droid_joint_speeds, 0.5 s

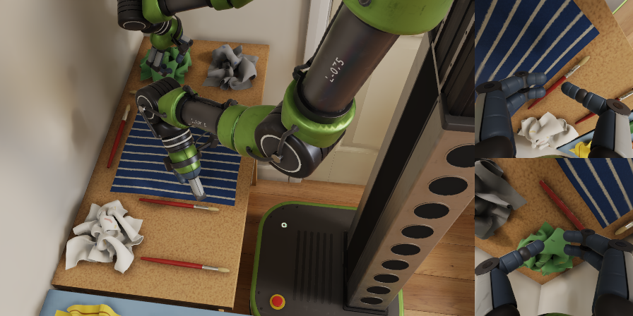R joints 0 16 57 -31 -98 -50, 492 -279 833, 0 0 -100, 61 79 0, 26, tips 0 -22 130, 12 21 131, -12 21 131. L joints -31 7 65 -14 -109 -22, 377 71 812, -1 0 -100, -61 80 0, 20, tips 0 19 129, 12 -19 130, -12 -19 130. Torso joints 803. Base. Camera 173 586 1697, 10 -56 -82, -99 -14 -3

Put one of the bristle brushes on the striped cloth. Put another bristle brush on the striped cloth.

[-0.10, -0.02, 0.00, -0.13, 0.20, -0.27, 0.79, 0.000, 0.000, 0.000, 0.000, 0.000, 0.000, 0.000, 0.000, 0.000, 0.00, -0.02, 0.05, -0.26, 0.11, -0.44, 0.81, 0.000, 0.000, 0.000, 0.000, 0.000, 0.000, 0.000, 0.000, 0.000, 0.000, 0.000, 0.000, 0.000]
